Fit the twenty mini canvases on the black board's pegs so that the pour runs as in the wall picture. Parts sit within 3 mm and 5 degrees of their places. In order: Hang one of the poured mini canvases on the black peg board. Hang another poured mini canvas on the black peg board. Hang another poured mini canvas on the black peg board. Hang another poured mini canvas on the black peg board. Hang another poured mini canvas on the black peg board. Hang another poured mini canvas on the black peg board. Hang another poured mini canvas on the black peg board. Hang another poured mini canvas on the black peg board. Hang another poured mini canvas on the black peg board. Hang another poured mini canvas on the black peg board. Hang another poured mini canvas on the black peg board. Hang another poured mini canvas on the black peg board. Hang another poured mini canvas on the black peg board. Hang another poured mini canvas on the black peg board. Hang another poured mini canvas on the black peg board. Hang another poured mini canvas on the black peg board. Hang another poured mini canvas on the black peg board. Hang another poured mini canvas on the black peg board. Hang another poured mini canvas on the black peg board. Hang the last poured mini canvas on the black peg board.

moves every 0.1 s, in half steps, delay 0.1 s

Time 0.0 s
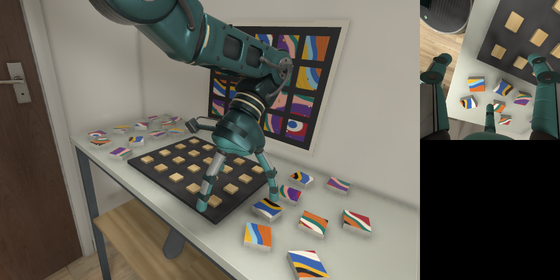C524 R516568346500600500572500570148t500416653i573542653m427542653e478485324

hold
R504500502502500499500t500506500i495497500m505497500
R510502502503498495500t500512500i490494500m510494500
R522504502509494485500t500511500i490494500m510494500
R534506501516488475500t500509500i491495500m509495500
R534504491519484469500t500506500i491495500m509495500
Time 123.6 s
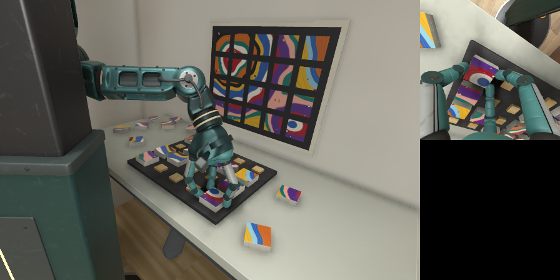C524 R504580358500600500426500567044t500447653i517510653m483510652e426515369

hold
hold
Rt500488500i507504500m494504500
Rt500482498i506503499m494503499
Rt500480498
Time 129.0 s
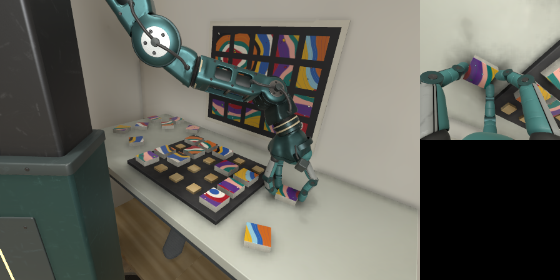C524 R551583369500600500417500555044t500447652i517510652m483510652e475502373

R496464501
R486460500
R462456499500502500500
R433454498500504500500
R405468499500506500500
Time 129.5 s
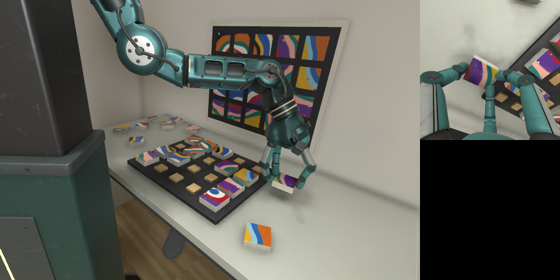C524 R545573369500600500417500556044t500447652i517510652m483510652e467506372

R387486498500508502500
R376496498500508502500
R376500498500508502500
R377502496500508502500
R379504497500508500500
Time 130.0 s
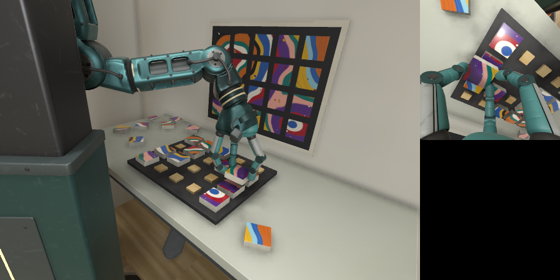C524 R515569368500600500421500562044t500447652i517510652m483510652e439514370

R391510497500508500500
R409516498502506502500
R443520500502504502500
R473518501
R494512501
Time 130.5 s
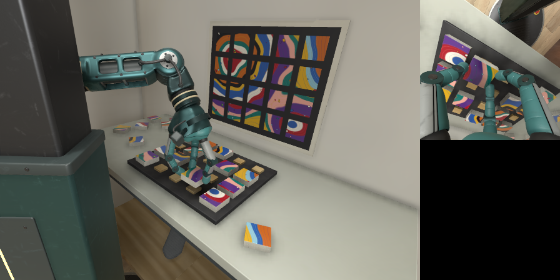C524 R492573368501600500425500566044t500447652i517510652m483510652e414514366

R500506500
hold
hold
R498508502495500495500
R498518502490500490500
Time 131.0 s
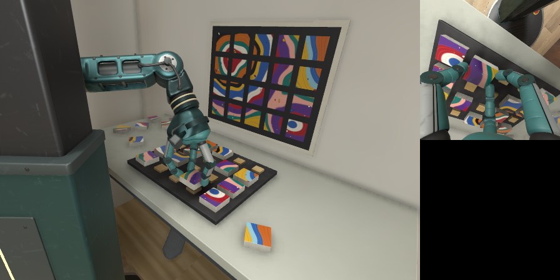C524 R492574368501600500425500566044t500447652i517510652m483510652e414513365

R498522502490500488500
R500520502492498490500
R498518502495498495500
R500514500
hold
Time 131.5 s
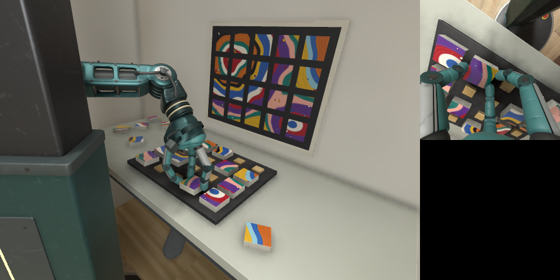C524 R491579368508599493425511565044t500447652i517510652m483510652e412513363

hold
Rt500501500i500500501m500500501
Ri501500502m499500501
Rt500496500i508504500m493504500
Rt500493500i506503499m494503499
Rt500492500i506503499m494503499
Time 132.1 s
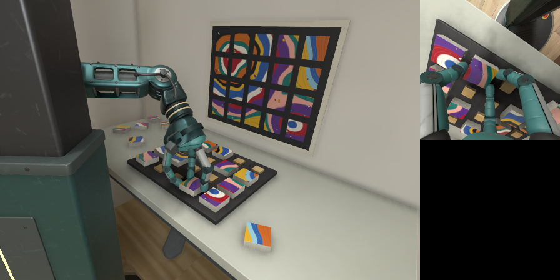C524 R491580368508599493425511565048t500446652i519511653m481511653e412513363

Rt500497500i506503499m494503499
Rt500498500i503502500m497502500
Rt500500499i501501500
Rt500501499
Rt500502499m501500500
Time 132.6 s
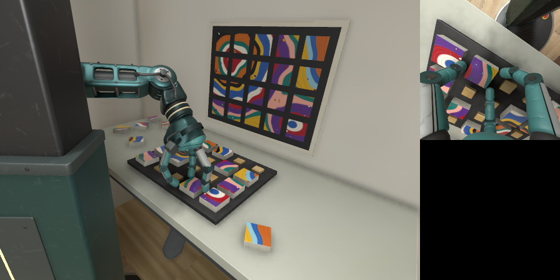C524 R491580368508599493425511565061t500443652i526515652m474515652e412513363

Rt500501500
hold
Rt500500501
Rm500500501
Ri500500501
R500498500
R500488500
R500478502
